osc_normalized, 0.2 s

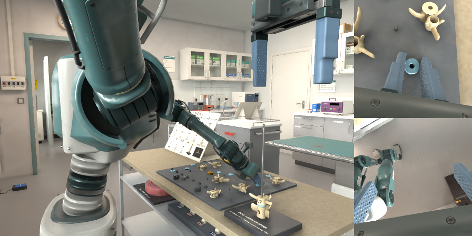R 257 -384 1255, 0 0 -100, 0 -100 0, 110. L 611 145 874, 70 8 -71, 11 -99 0, 21. Base. Camera -1 -672 1233, 31 95 -10, 95 -31 -1

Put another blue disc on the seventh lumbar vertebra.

[0.000, 0.000, 0.000, 0.000, 0.000, 0.000, -1.00, -0.003, -0.008, 0.142, 0.000, 0.000, 0.000, 0.66, 0.000, 0.000, 0.000]
